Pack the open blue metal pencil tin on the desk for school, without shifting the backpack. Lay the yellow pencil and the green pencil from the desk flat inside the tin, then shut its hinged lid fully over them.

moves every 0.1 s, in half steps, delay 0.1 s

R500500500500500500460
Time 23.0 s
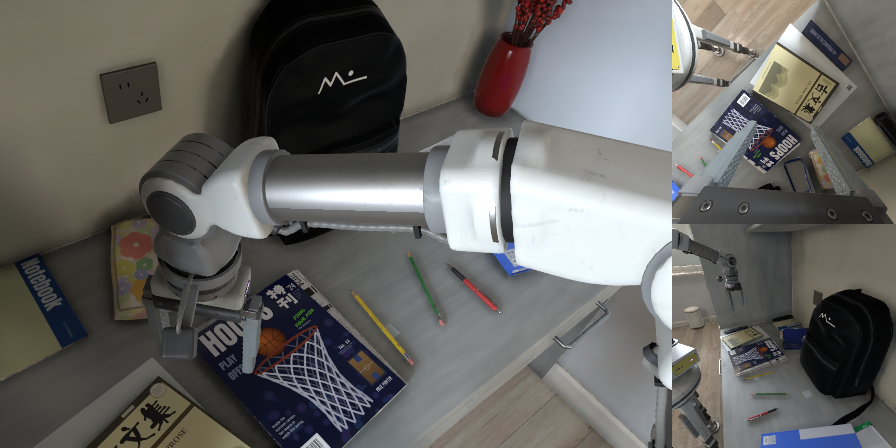C545 R486635327500600500401500512080e562544298

R507504505500498500460
R516510512500498500460
R533520525503494501467
R551530538505488502500
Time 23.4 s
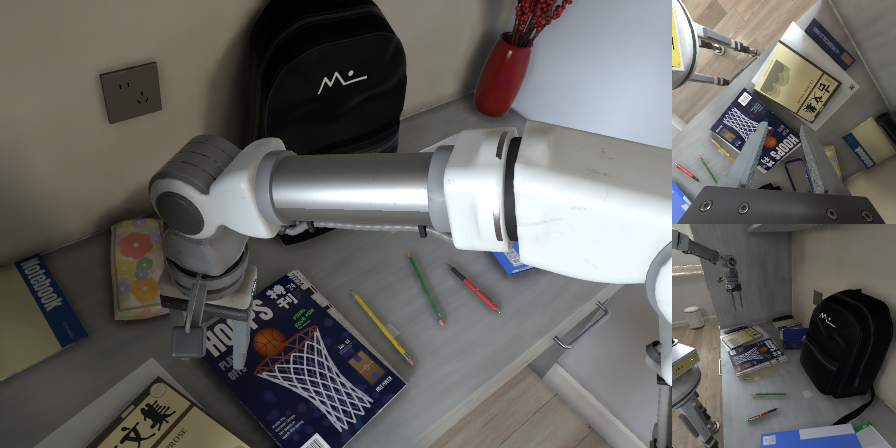C545 R488636329500600500401500511040e562544298

R568540547505482502500
R577546556507480501500
R578550557508476502500
R582550560511472503500
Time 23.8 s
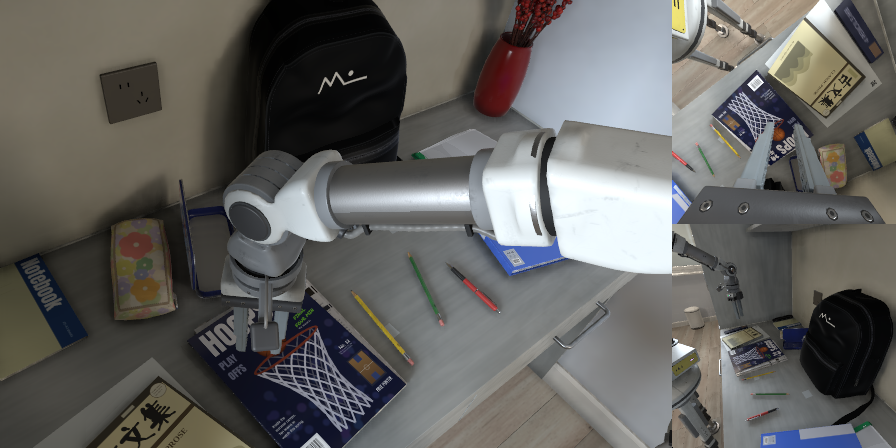C545 R499643337499600504400499501028e568542299

R582550560511470503500
R580548561513470502500
R580548561512468500500
R579548559512468500500
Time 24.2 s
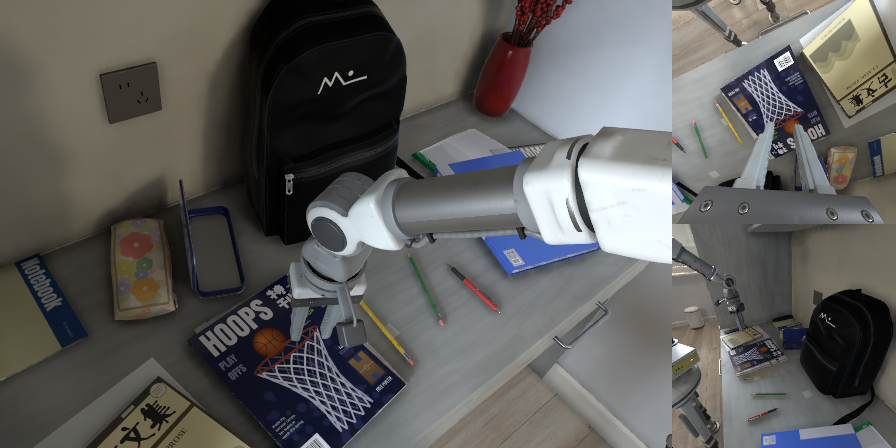C545 R517654351495599511402497478028e574541301

R579550559511468503500
R579552559511470503500
R579552559511472503500
R576552558510474501500
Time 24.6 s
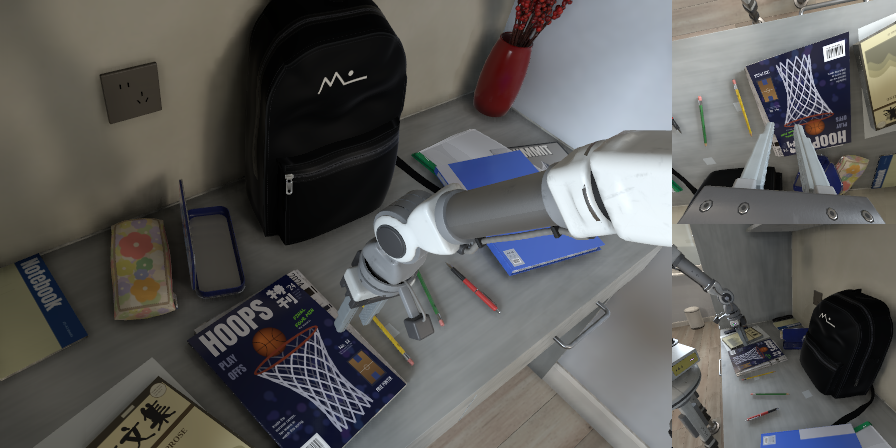C545 R533664363490598517409498458028e577541305

R572550556510478501500
R566552552507480501500
R553546541505486502500
R541540532503490501500
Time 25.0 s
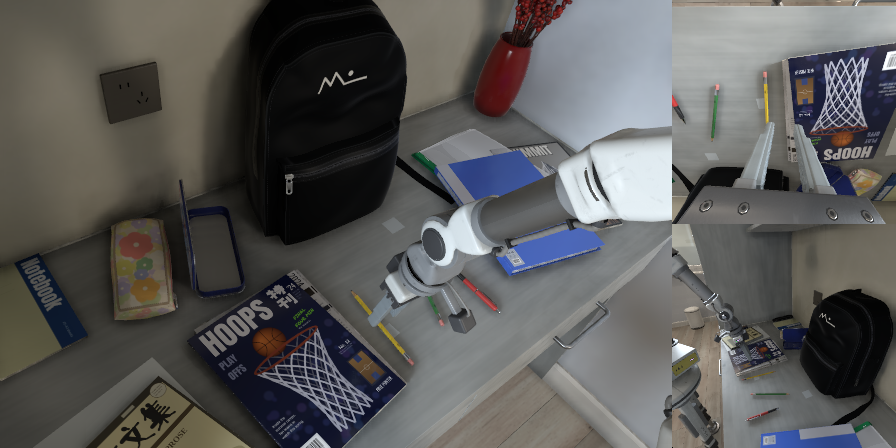C545 R546674374486597520417499444028e581543315

R526530522
R513522516502498499500
R505516509
R500510504
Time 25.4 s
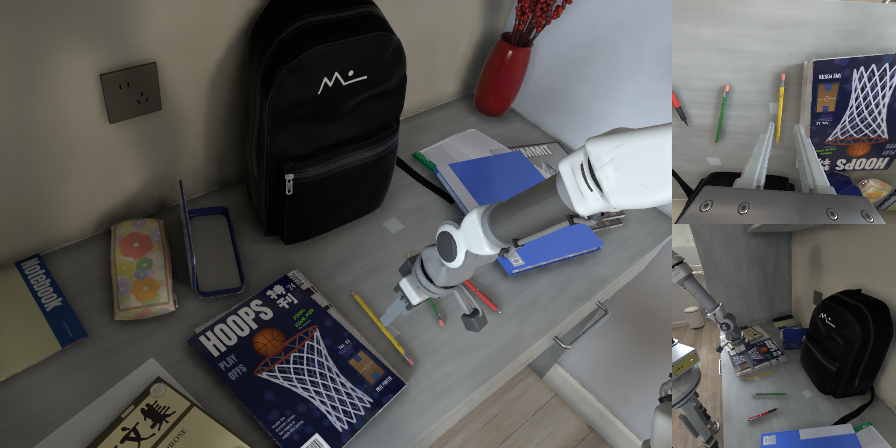C545 R551680378485597521419500442028e583547324

hold
hold
R500502500
R499512503
R499524507
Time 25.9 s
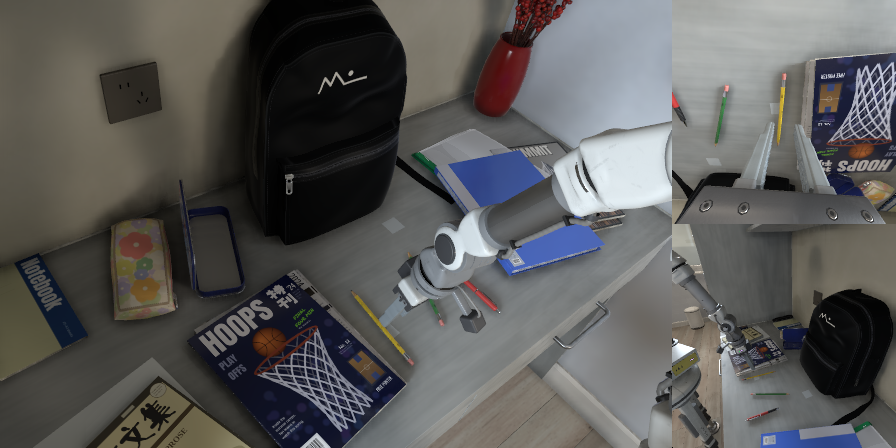C545 R551681378485597521419500442028e583548325

R497540515
R497552520
R496554518
R497548515
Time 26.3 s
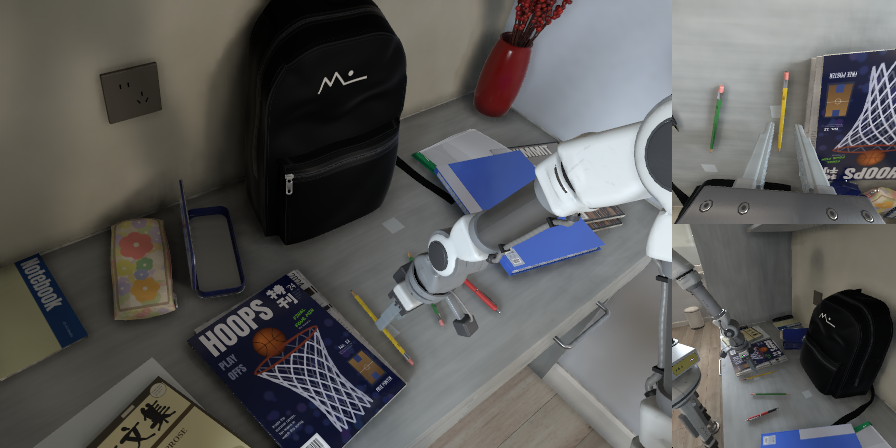C545 R550688381485597521419500442028e580552331

R495534512
R497526506
R497514504
R498508501
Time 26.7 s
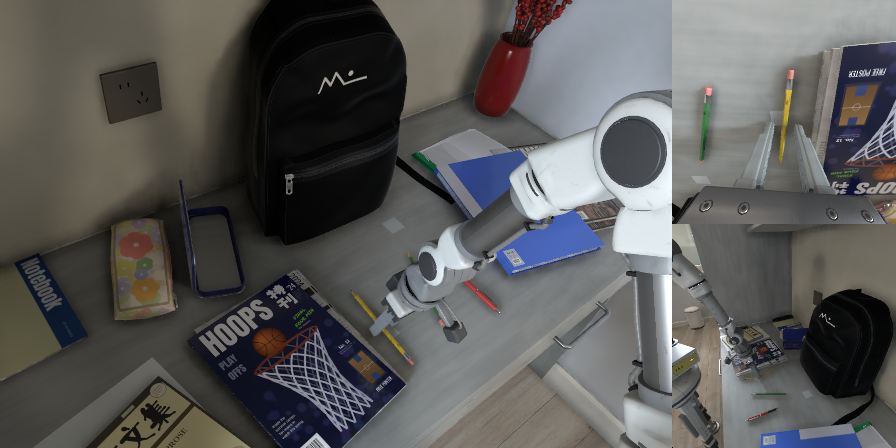C545 R550696383485597521419500442028e578557338

hold
R498502501500500500472
hold
hold
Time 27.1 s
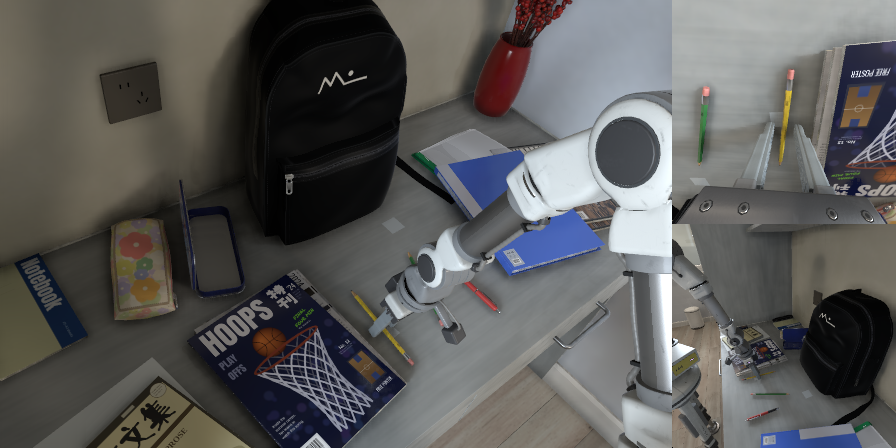C545 R549697383485597521419500442023e577558339

hold
hold
hold
hold
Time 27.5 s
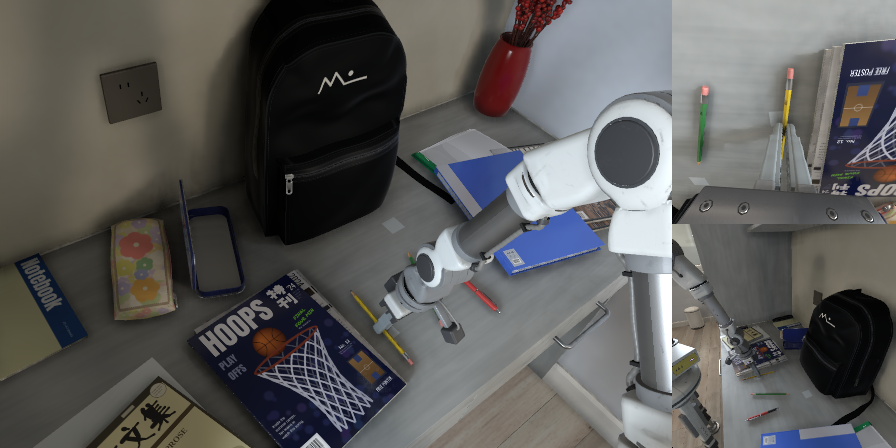C545 R549697383485597521419500442005e577558339

hold
R502490499
R501474497
R487448501
R466430505500502500500
R437430515498504501500
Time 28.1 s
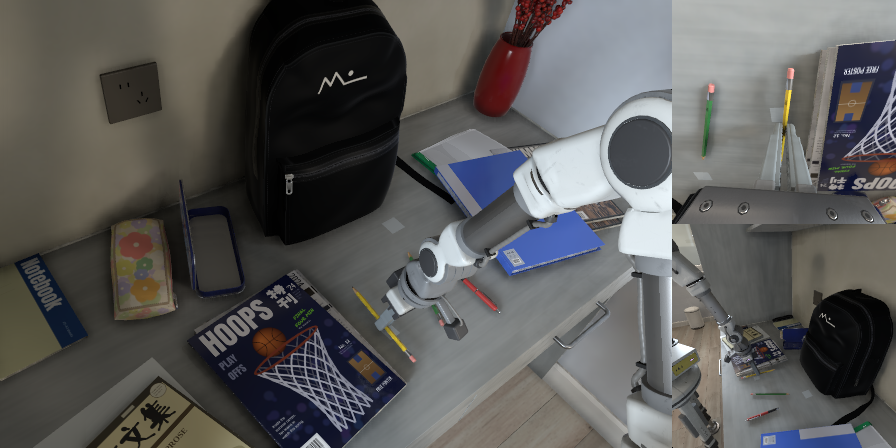C545 R549692383485597521419500442005e578555335

R416444522499508503500
R402464530499510503500
R396474531499512503500
R393486534497514504500
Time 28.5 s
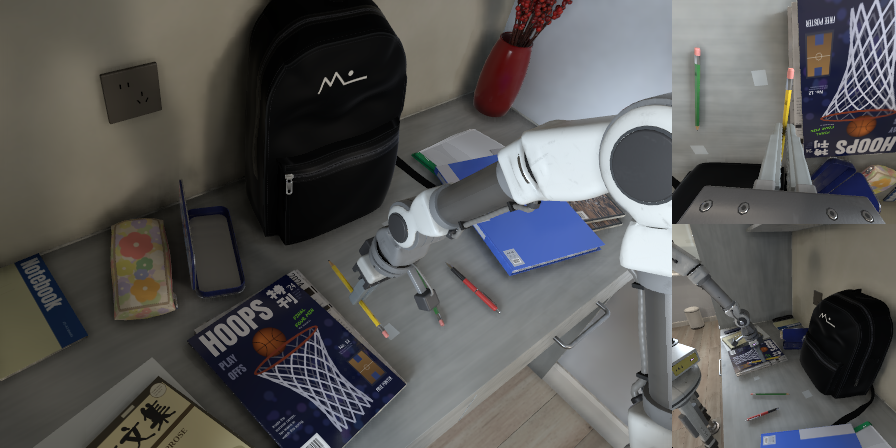C545 R534680387485597521416499446005e572552328

R393490534498514505500
R394494536500514504500
R394496536500514504500
R393496539500516504500
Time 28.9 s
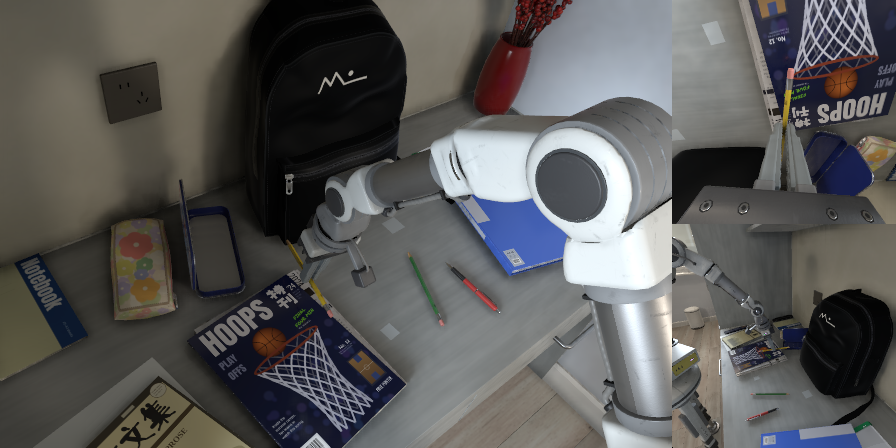C545 R513678394485596521411496454005e560558329

R396496540498516505500
R396496544497514504500
R399500549499512503500
R408504553500510504500
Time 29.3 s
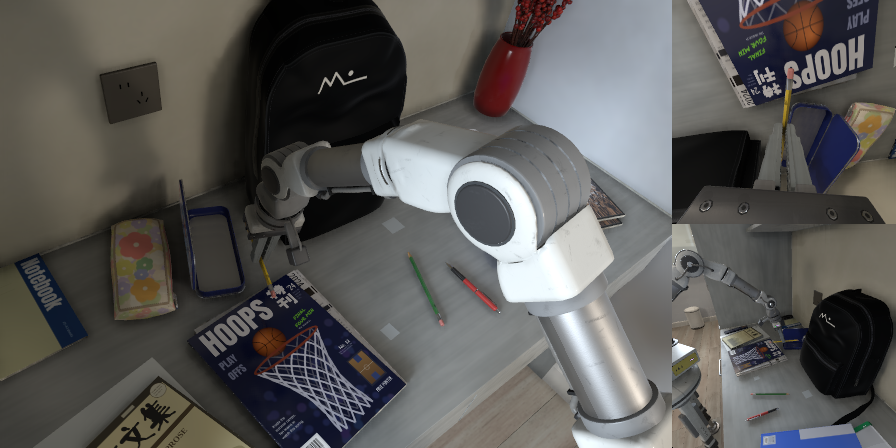C545 R492677401485596521407493464005e547569332

R422508553500510504500
R442516548
R458522535501504502500
R476522523
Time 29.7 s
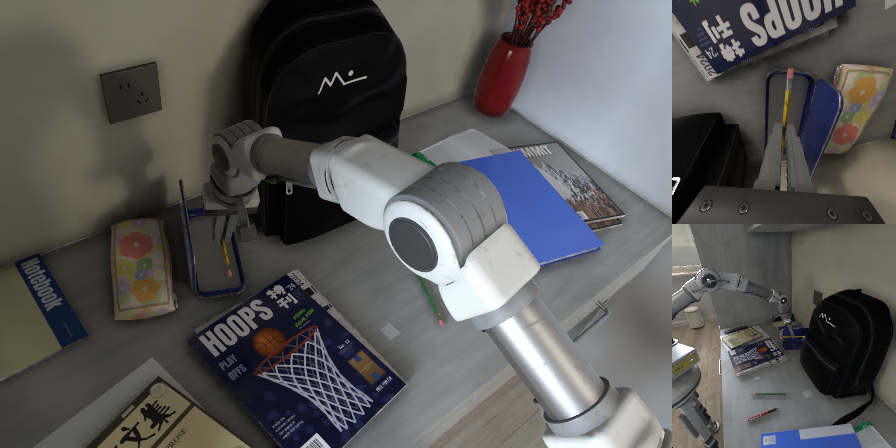C545 R476679411485596522405492470005e538586338

R487520514
R495514507
R497508504
R498502501
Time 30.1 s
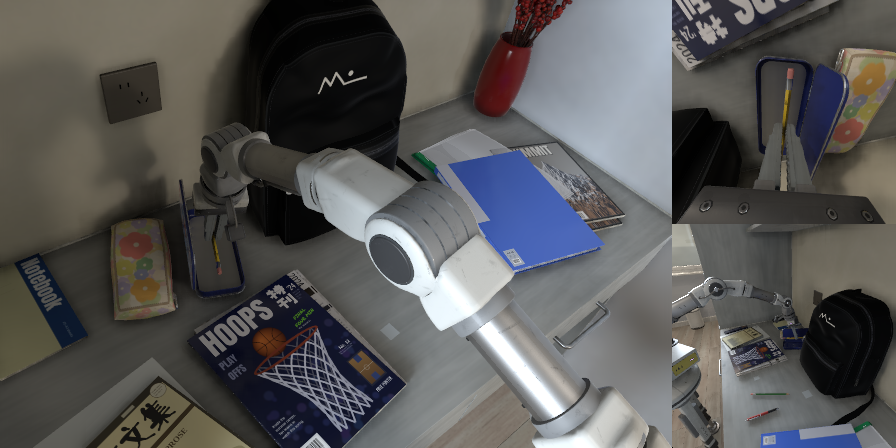C545 R472682414484596522405491471005e536593341

hold
hold
R497514504
R494528506
R493544508
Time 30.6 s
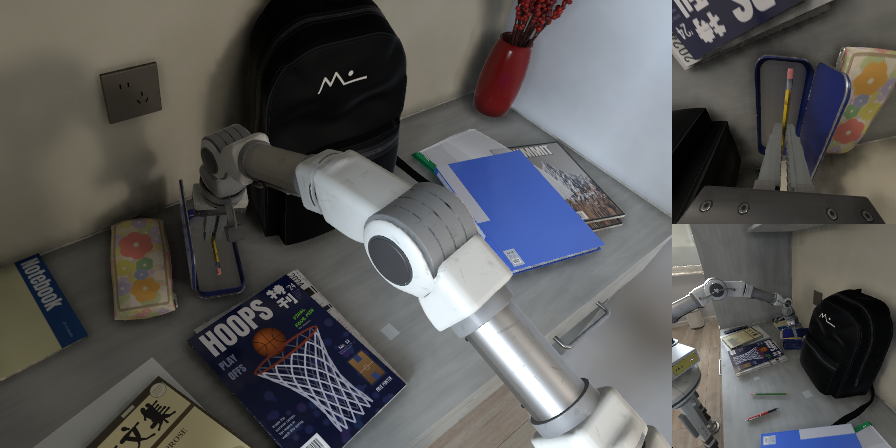C545 R472683415484596522405491470005e536594341

R492548511
R494544510
R495532507
R496516505
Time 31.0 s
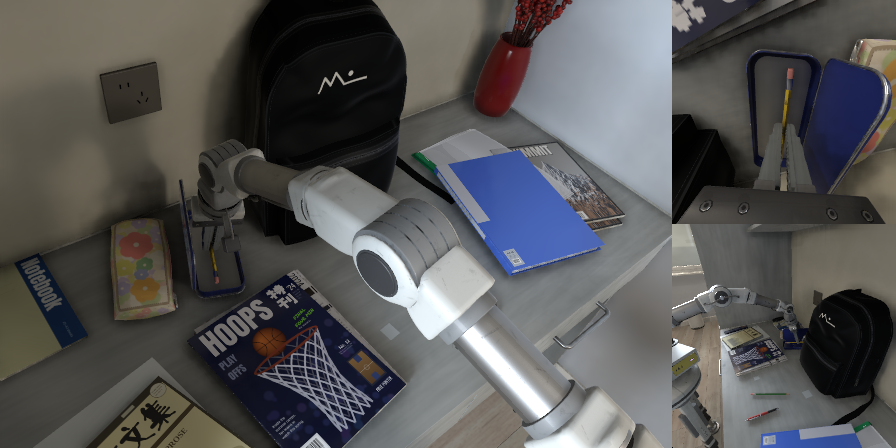C545 R471693417485596522405491470005e535602343

R497510504
hold
R500502500500500500510
R500500500500500500508
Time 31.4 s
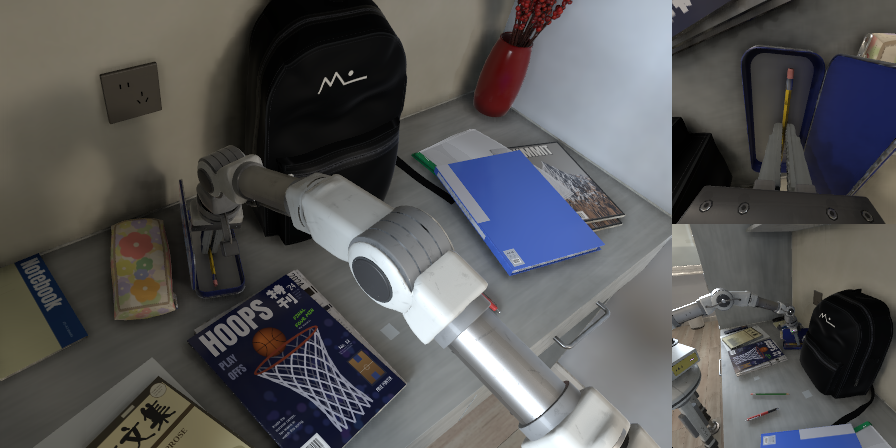C545 R470695417484596522405491470005e534605344

hold
hold
hold
hold
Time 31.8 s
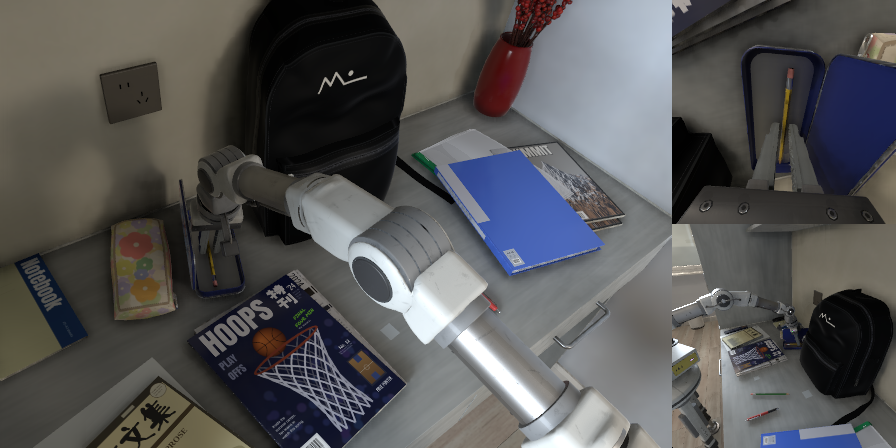C545 R470695417484596522405491470013e534605344

hold
R503486498
R507470496
R523444492
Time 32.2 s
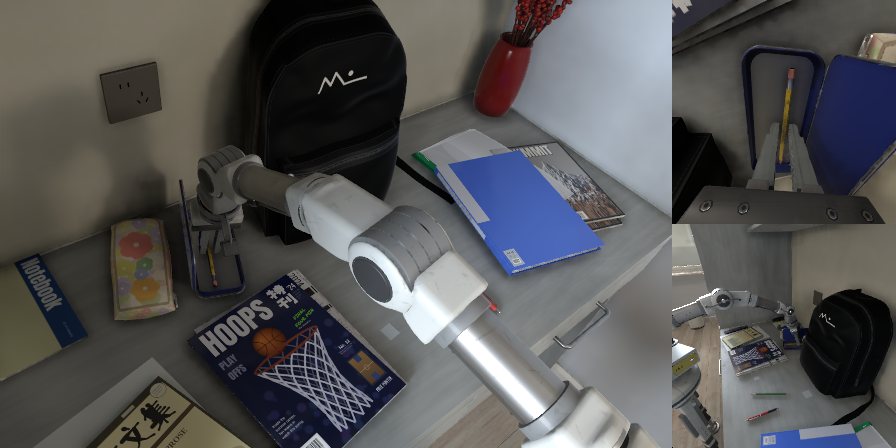C545 R470694417484596522405491470013e534604344

R545434486
R573432482
R592448481501502497500
R607466482500502496500
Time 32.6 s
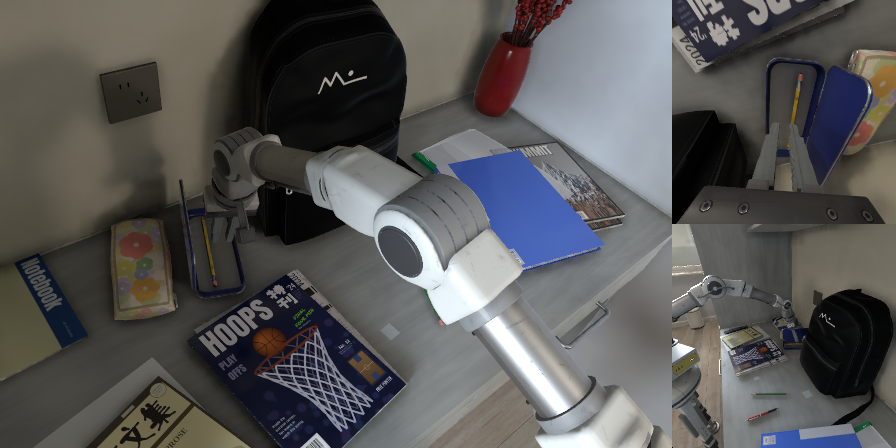C545 R476684415484596523405491470013e540588341

R613478480500500496515e550422479
R617488483
R614492482500502496500
R615498484500502496500
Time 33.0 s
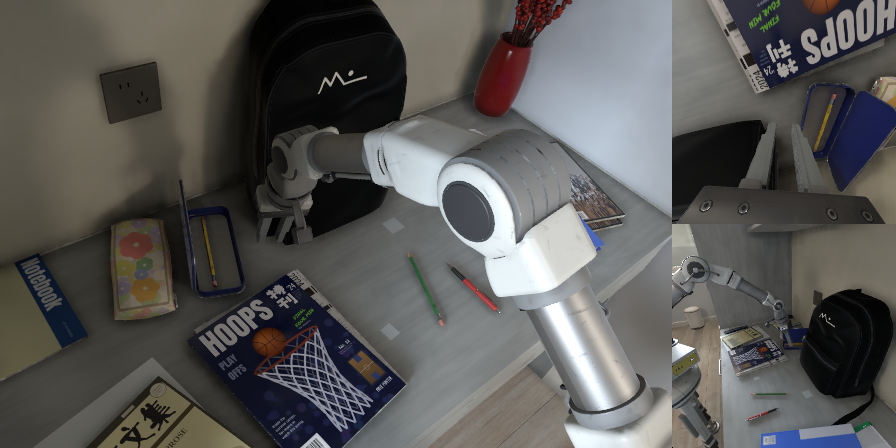C545 R500677412486596523405493471028e550571337

R615500484500500496500
R617502483500500496500
R615502484
R615502484500502496500
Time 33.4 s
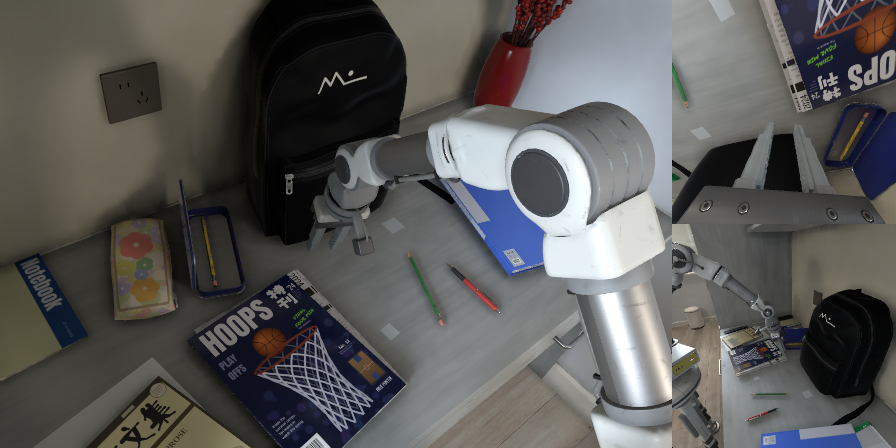C545 R523677409488596524404496471028e561562335

R616502486500502496500
R615504484
R616506486501500497500
R611508486501500497500
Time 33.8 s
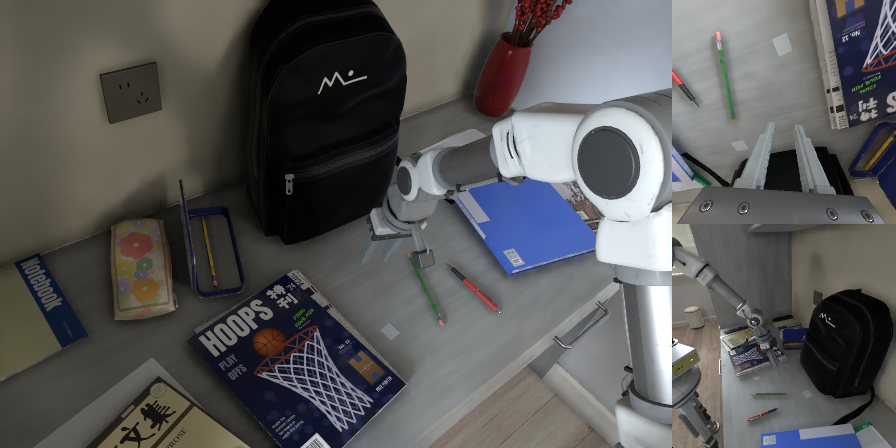C545 R543677406491597524404498472028e573556334

R601510487501500497500
R584514490
R563514494501502497500
R540516498
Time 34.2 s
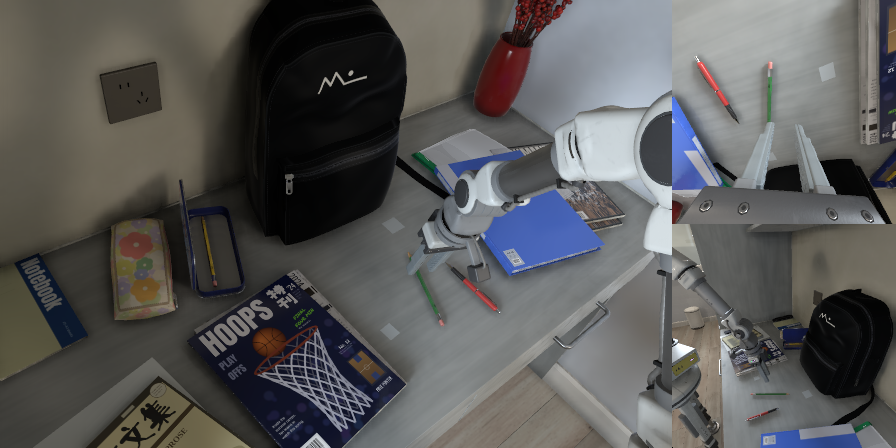C545 R565679404492596525404499472028e584553334

R523516501
R511514503
R504508503
hold
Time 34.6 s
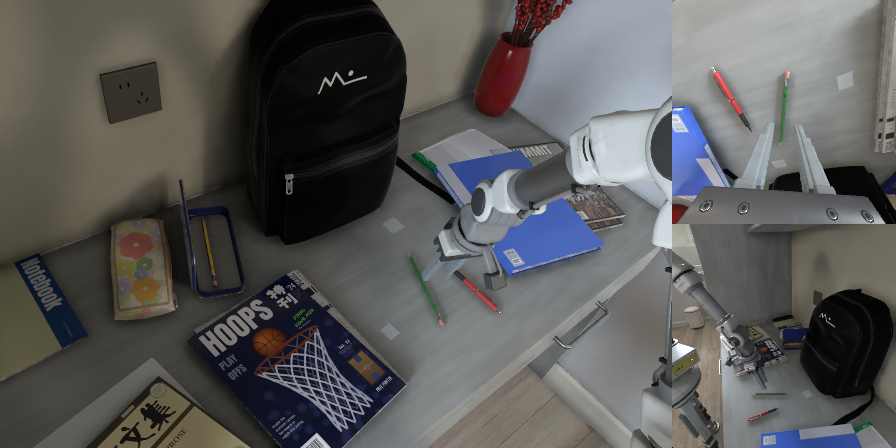C545 R572683403493596525404500473028e587554336

hold
hold
R499516503
R499532507
R497550511500498500500
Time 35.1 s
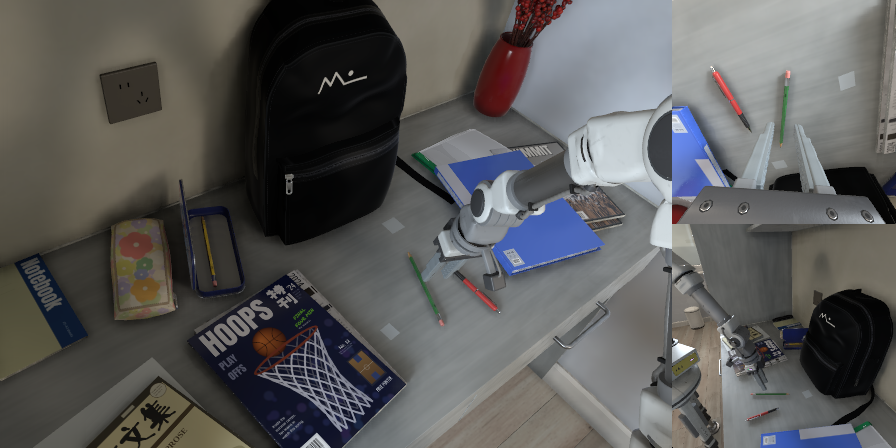C545 R572684404493596525404500473028e586554337

R498554513
R497548511
R498536508
R497522506
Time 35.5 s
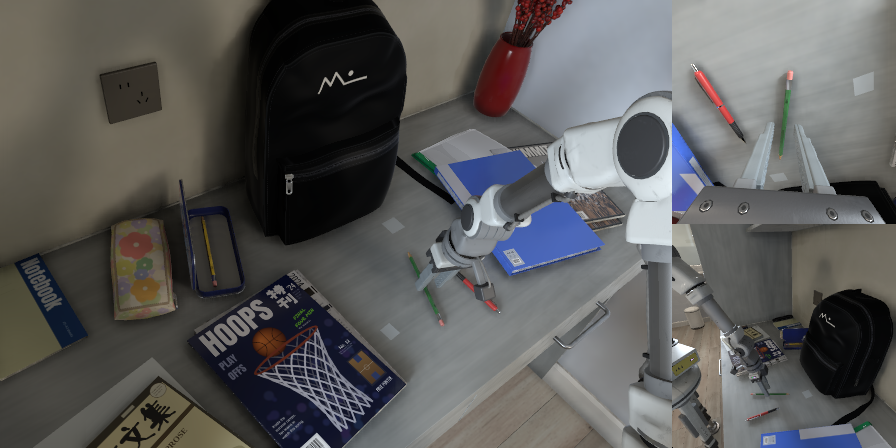C545 R572694406493597525404500472028e586561344

R499512503
hold
hold
hold
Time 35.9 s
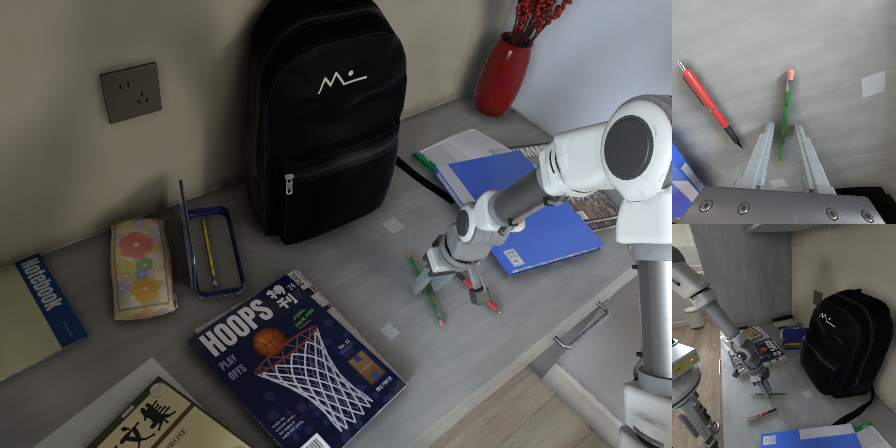C545 R572697407493596525404500472028e585563346

R500500500500500500472
hold
hold
hold
hold
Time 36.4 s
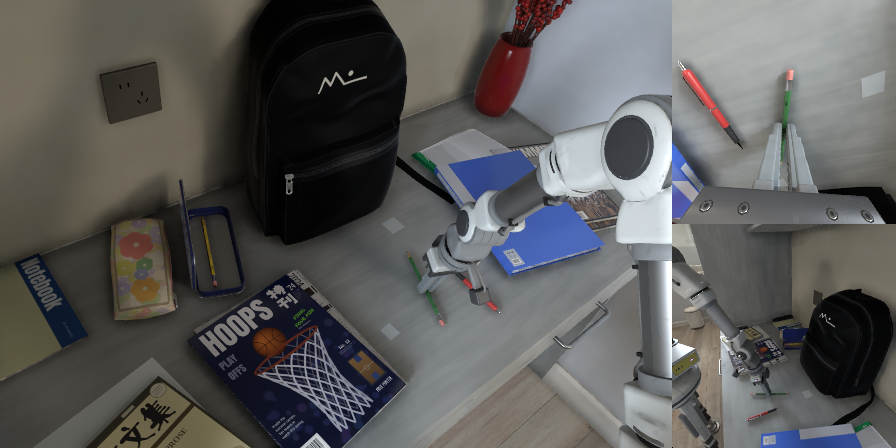C545 R572697407493596525404500472006e585563346

hold
hold
hold
R499486498
R495468496
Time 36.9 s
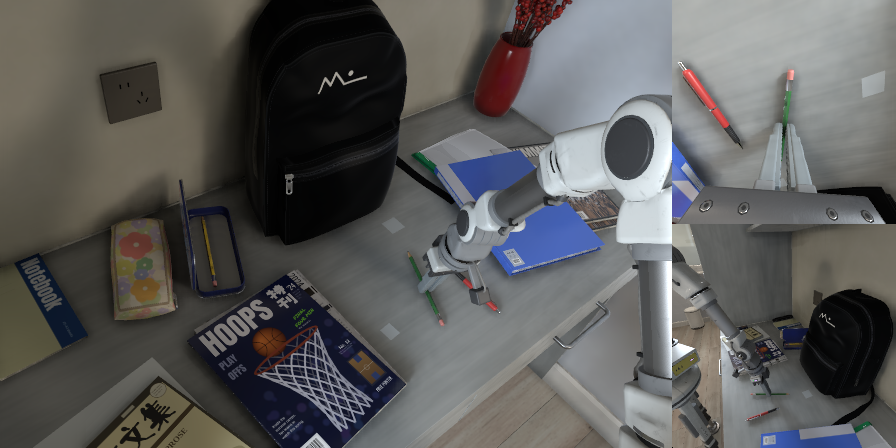C545 R572697407493596525404500472005e585563346

R478444489
R455432481
R427434479
R408450478
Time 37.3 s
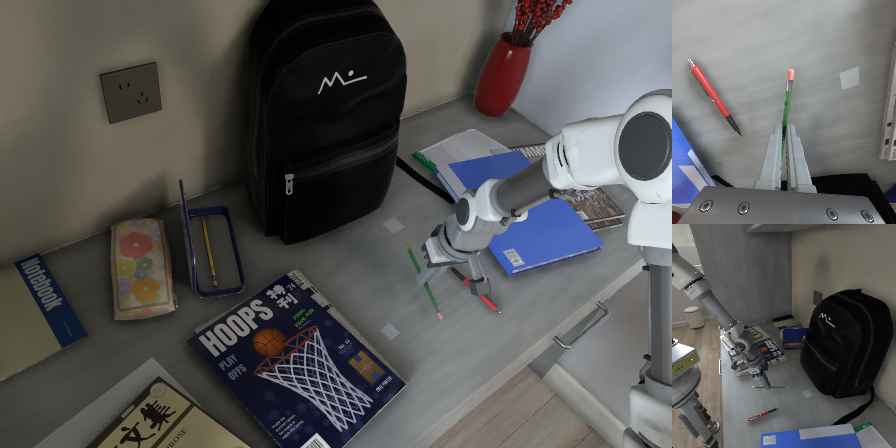C545 R567687405493596526404500472005e583557339

R392466478
R386476477
R384486478
R384492480498498501500
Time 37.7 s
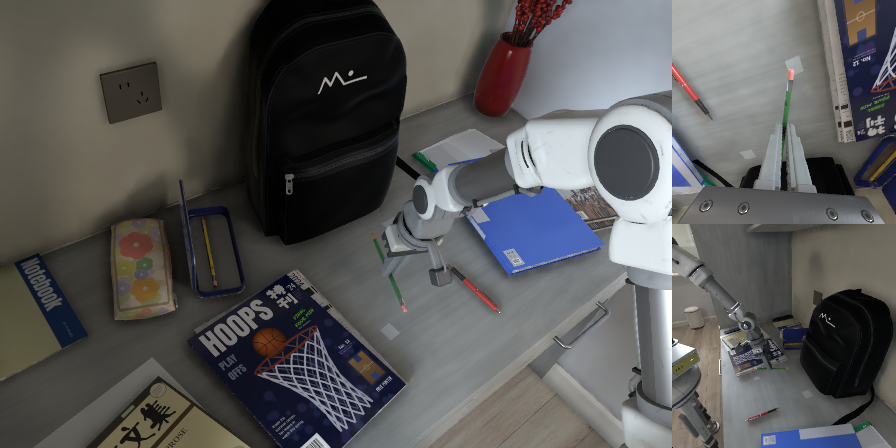C545 R548679400493596525404500472005e571554330

R383494483
R384496485
R380496487
R384498494
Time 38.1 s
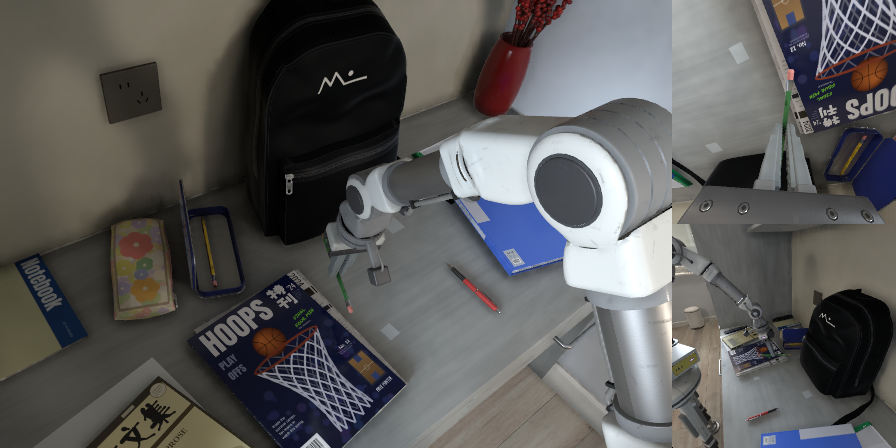C545 R524678396493597524404500471005e559557326

R382498502
R386500513
R390500532
R397502549501498502500
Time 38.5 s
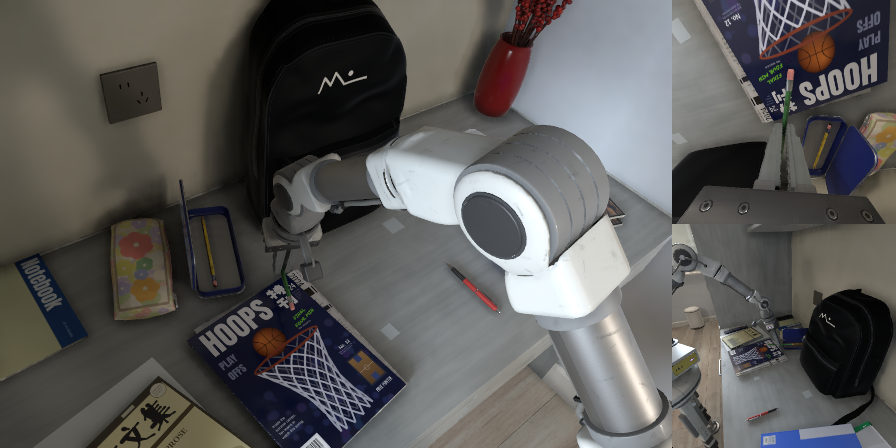C545 R501677396493597524404500471005e547565325

R413506565
R429510574
R449514569
R462518555
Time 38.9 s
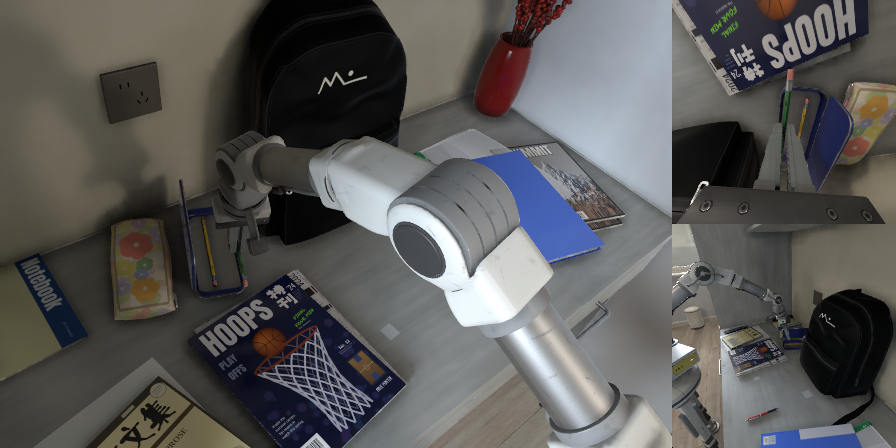C545 R483678407493597524404500471005e538580333

R476520534
R487520521
R494514510
R497510504
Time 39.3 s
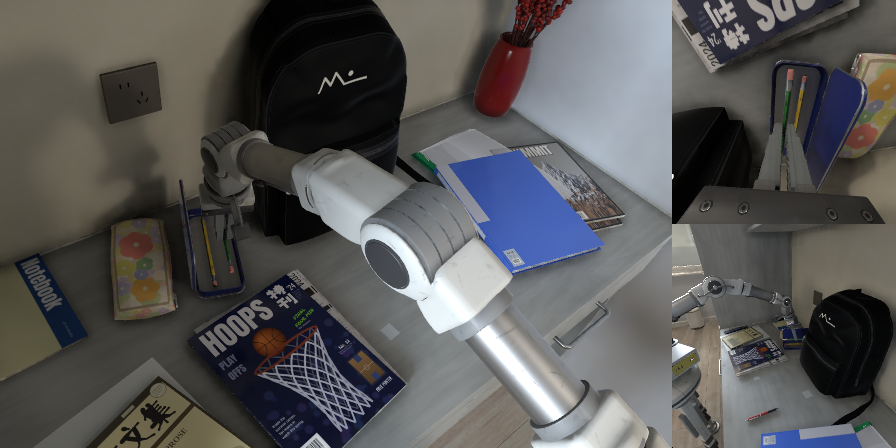C545 R477682415492597525404500471005e535592339

hold
R500500500
hold
hold
hold
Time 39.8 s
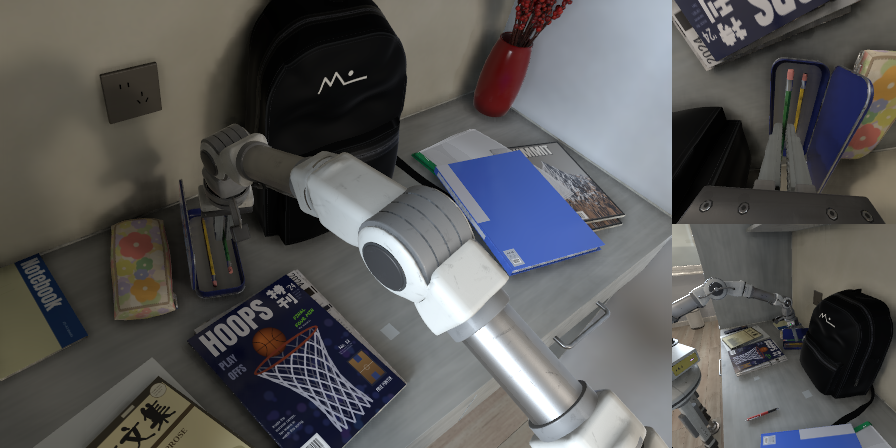C545 R477683416492597525404500471005e535593339

R499514503
R497528506
R496544509
R494548510
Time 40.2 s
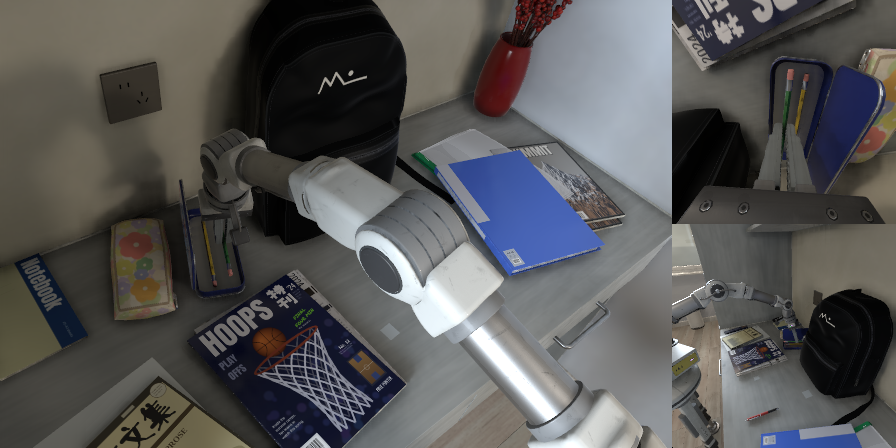C545 R477687417492597525404500471005e534595340

R496544509
R498532508
R498516505
R499510503
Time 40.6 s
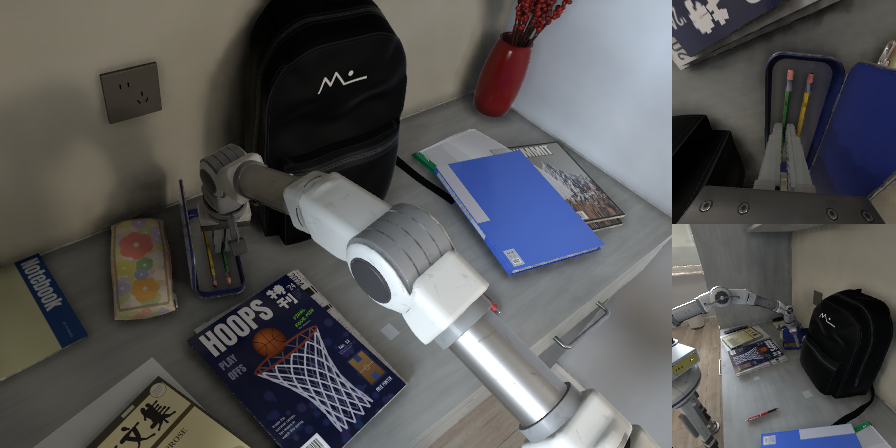C545 R476694418492597525404500471005e533602342

hold
R501502502500500500510
R500500500499500498508
hold
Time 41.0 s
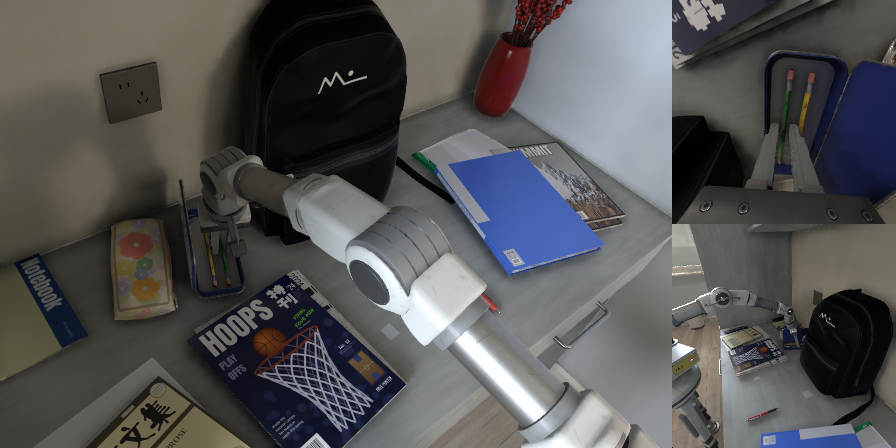C545 R476695419492597525404500470015e533604343

hold
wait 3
R501486497
R503468494
R503438489503500501500
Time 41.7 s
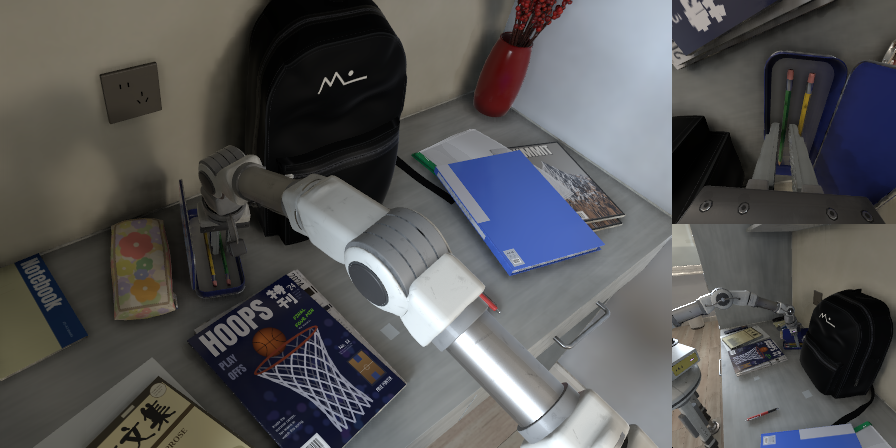C545 R476695418493597524404500471013e533604342

R505416484503500501519
R503396480503500501500e507424464
R499392478503500501500
R474404478504500500500
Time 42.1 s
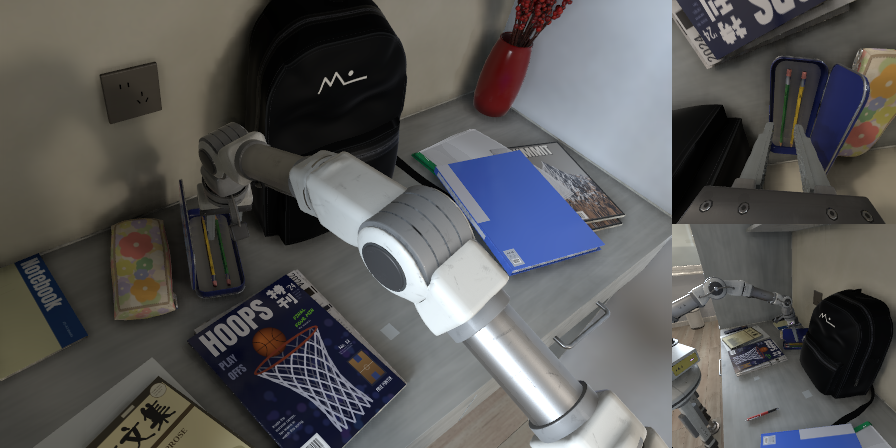C545 R477679416492596526404500470032e535591338

R447426479504500500500
R429472484504500500500
R434516489503500501500
R459544496
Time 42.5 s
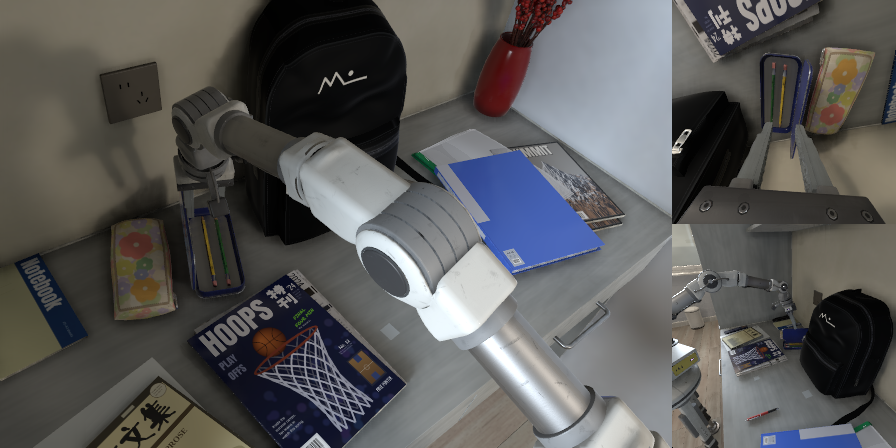C545 R468664411491595529404500470032e532588333

R483544498
R498530501
R500518500
R503508501
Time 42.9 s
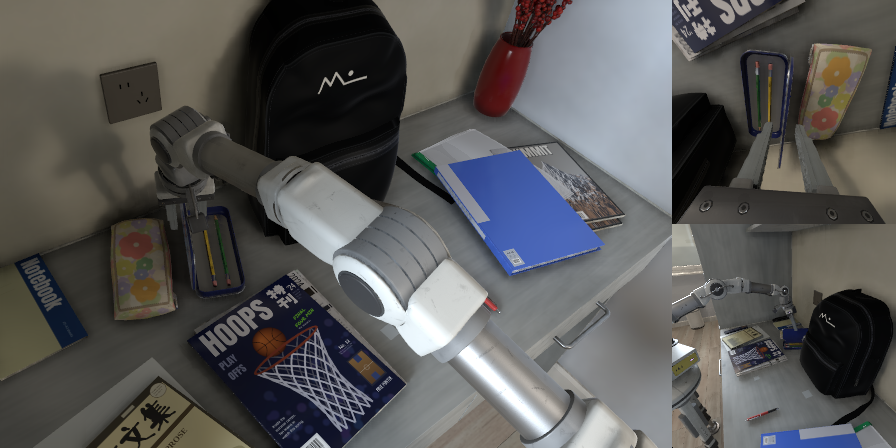C545 R463671411491595529404500470032e529596334

hold
R500500500
hold
hold
